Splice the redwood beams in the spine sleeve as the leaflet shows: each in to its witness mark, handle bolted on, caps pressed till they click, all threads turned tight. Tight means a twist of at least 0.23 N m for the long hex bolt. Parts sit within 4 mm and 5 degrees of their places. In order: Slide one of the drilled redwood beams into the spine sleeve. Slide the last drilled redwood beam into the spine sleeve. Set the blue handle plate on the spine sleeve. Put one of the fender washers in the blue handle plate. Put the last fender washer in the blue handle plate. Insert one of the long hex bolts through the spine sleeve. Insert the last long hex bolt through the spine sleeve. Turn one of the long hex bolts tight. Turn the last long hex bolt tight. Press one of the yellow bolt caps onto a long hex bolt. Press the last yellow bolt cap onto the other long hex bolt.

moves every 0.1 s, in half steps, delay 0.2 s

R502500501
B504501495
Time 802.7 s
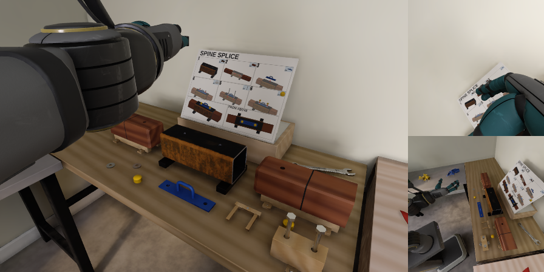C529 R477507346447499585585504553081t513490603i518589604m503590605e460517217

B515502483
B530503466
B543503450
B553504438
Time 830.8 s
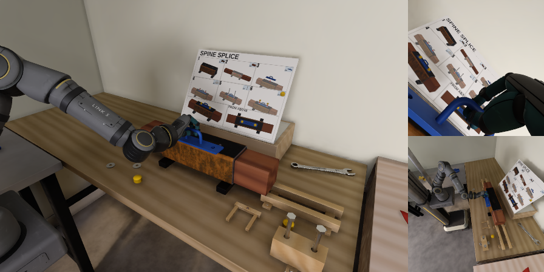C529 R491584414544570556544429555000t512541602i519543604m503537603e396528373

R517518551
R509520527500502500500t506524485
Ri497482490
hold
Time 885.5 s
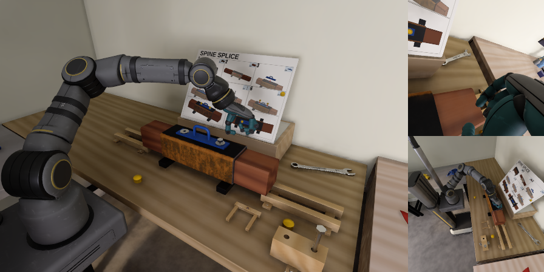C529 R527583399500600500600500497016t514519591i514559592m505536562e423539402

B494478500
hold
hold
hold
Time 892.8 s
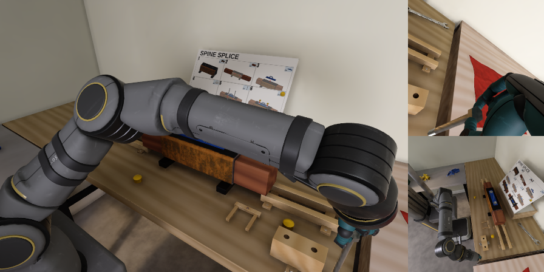C529 R557579310500600500590500544006t515526590i515550591m505537553e466533334

hold
hold
hold
hold
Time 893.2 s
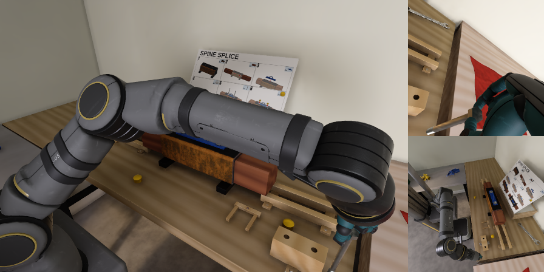C529 R557579312499600500590501544006t515526590i515550591m505537553e466533334

R499472502500496500500
R499442502500490500500
R495404507500482500500
R489384517500476500500
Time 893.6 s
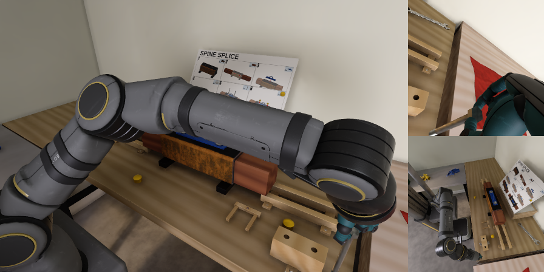C529 R557578312499600500589501545006t515526590i515550591m505537553e466533333

R470386546500470500500
R451404580500468500500
R434438610500468500500
R423468627500470500500
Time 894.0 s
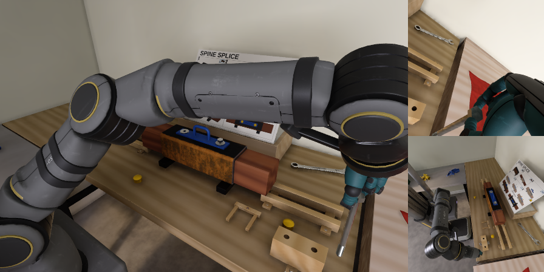C529 R555561316500600500582500557006t515526590i515550591m505537553e466532329

R417488636500470500500
R415496637500472500500
R415500637499472502500
R415500637501472503500
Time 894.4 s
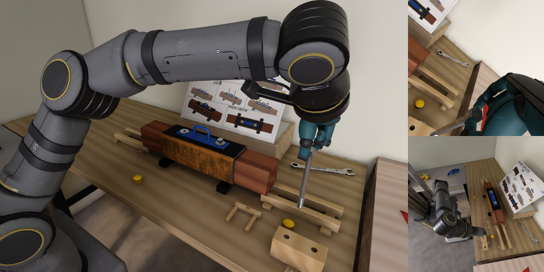C529 R543555336500600500572500570006t515526590i515550591m505537553e454525336

R415500637501472503500
R417500638502470501500
R417500638500470500500
R417500638500472500500
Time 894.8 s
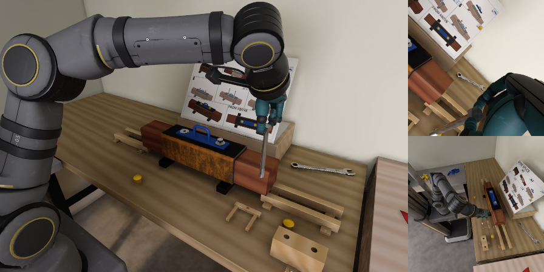C529 R529555358500600500560500580006t515526590i515550591m505537553e440519339

R415500637500472500500
R415500637502472501500
R415498637502472501500
R417498638502472501500
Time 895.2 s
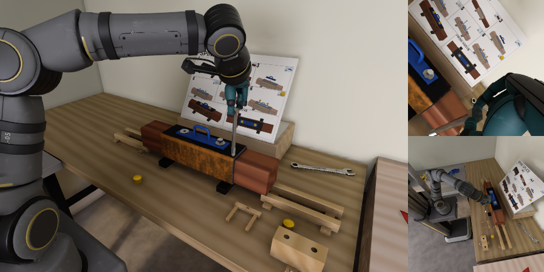C529 R516555380500600499547500588006t515526590i515550591m505537553e431517339

R417498638500472500500
R417500638500472500500
R417500636499472502500
R417500636501472503500
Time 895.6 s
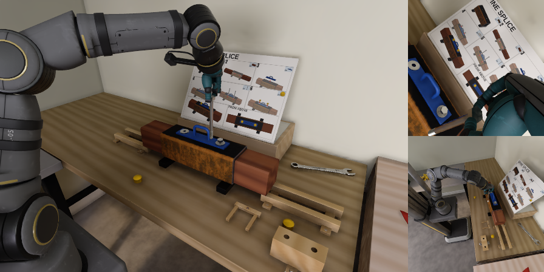C529 R503555402501600500532500595006t515526590i515550591m505537553e427518343

R417502636502472501500
R419508632502472501500
R430530613502476501500
R447554585500482500500
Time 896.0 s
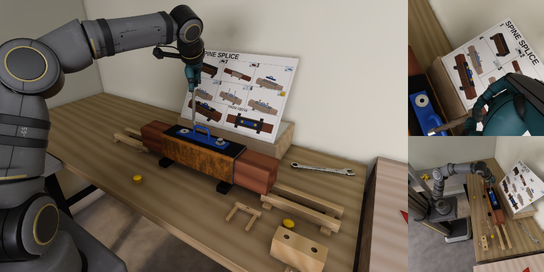C529 R489555424500600500517500599006t515526590i515550591m505537553e426522352

R469566550
R485562524502494501500
R497542507
R499522502
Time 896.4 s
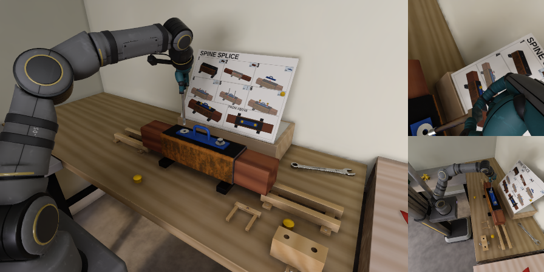C529 R481563438500600499508501600006t515526590i515550591m505537553e426527359

R502508501500500500500
hold
hold
hold
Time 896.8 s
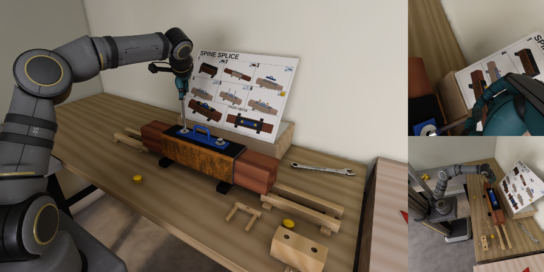C529 R481567439500600500507500600006t515526590i515550591m505537553e425528359

R501498498
hold
R501500498
R503502499
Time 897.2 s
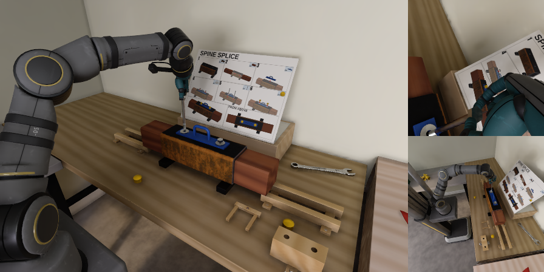C529 R481567439500600500507500600006t515526590i515550591m505537553e425528359

R502502501
R502504501
R502504501
R502504501
